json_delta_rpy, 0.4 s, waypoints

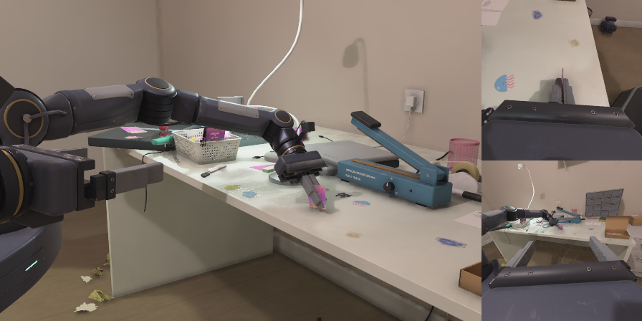R 401 -87 985, 37 93 -7, 93 -37 -2, 110. L 609 509 770, 52 -57 -63, -74 -67 -1, 2. Camera 651 -592 1120, -19 95 -23, 98 20 0

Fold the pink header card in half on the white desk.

{"right": {"position": {"x": -0.9, "y": -0.4, "z": 0.3}, "rotation": {"roll": 0.1, "pitch": -0.1, "yaw": 0.0}}, "left": {"position": {"x": 19.0, "y": 2.7, "z": 15.5}, "rotation": {"roll": 8.1, "pitch": -13.8, "yaw": 1.5}}}
